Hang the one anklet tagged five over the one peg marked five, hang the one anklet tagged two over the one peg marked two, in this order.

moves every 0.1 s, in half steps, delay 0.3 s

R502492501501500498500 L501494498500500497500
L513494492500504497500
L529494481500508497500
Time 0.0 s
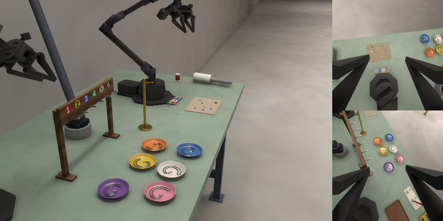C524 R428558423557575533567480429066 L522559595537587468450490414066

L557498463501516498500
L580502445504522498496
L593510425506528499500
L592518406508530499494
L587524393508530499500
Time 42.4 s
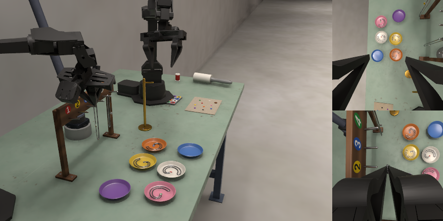C524 R446587455505594534595506468002 L494569493501592460406515531066

hold
hold
hold
R491490506
R483496510502500494500
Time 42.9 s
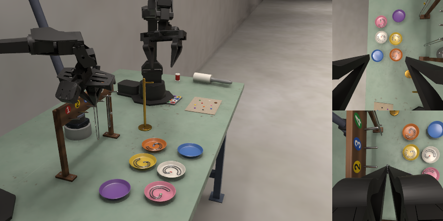C524 R446587455505594534595506468002 L494569493501592460406515531066

R474500515
R468498516
R464496515
R463494513
R466498512
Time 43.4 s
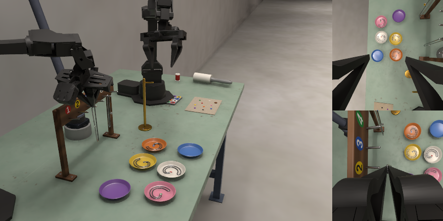C524 R444589456505594534594506468002 L494569493501592460406515531066

R473502510
R482500507
hold
R496490502504500495500
hold
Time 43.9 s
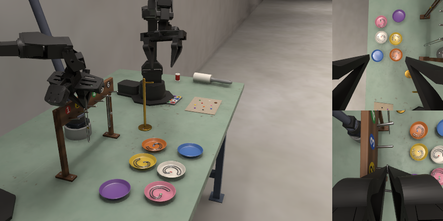C524 R438591458506594534595506468002 L494569493501592460406515531066

hold
hold
hold
hold
hold
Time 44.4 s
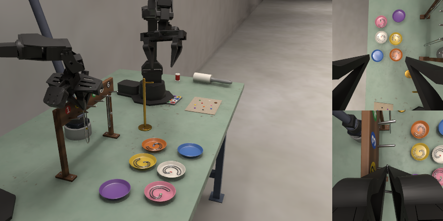C524 R437592458506594534595506468002 L494569493501592460406515531066

hold
hold
hold
hold
hold
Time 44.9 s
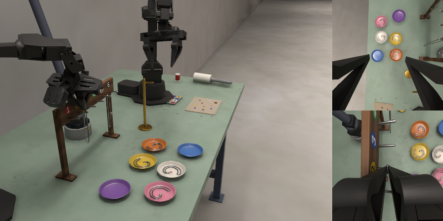C524 R437592458506594534595506468002 L494569493501592460406515531066

hold
hold
hold
hold
hold
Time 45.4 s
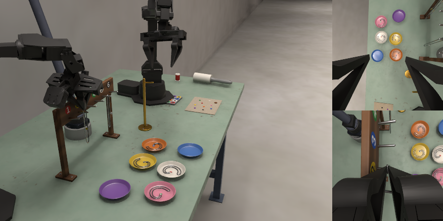C524 R437592458506594534595506468002 L494569493501592460406515531066

hold
hold
hold
hold
hold
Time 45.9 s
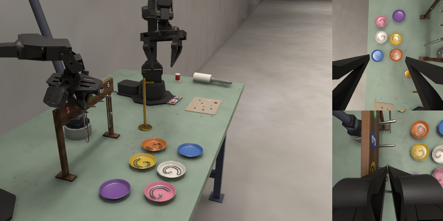C524 R437592458506594534595506468002 L494569493501592460406515531066

hold
hold
hold
hold
hold
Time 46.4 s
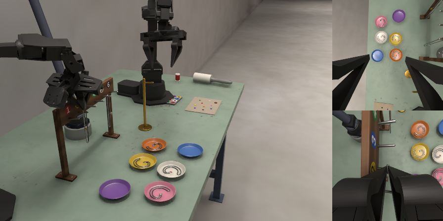C524 R437592458506594534595506468002 L494569493501592460406515531066

hold
hold
hold
hold
hold
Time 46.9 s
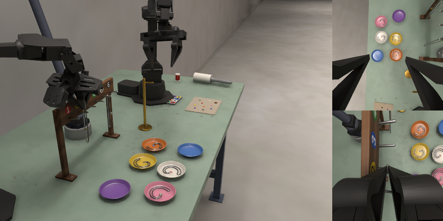C524 R437592458506594534595506468002 L494569493501592460406515531066

hold
hold
R499484502504500495506
hold
hold
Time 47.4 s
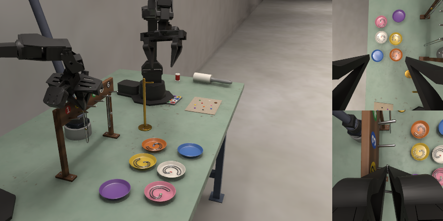C524 R437592458506594534595506468002 L494569493501592460406515531066

hold
hold
hold
hold
hold
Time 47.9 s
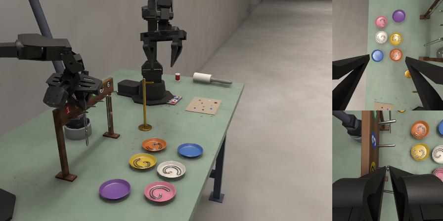C524 R437592458506594534595506468006 L494569493501592460406515531066

hold
hold
hold
hold
R502482501
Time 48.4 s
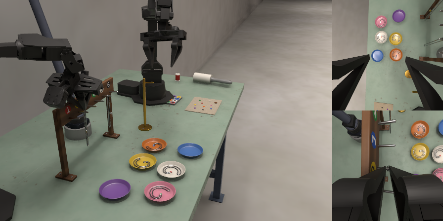C524 R437592458506594534595506468006 L494569493501592460406515531066

R514468495502500497500
R532452487501500496500
R565432473496502492500
R589426464490504487540
R596422464483508480540
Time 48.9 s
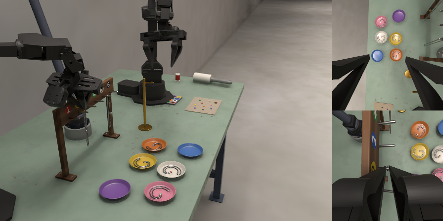C524 R437591458506594534595505468006 L494569493501592460406515531066

R590426469481510476540
R569436481482510477540
R550450487487508480537
R528466496
R514478501497500490500
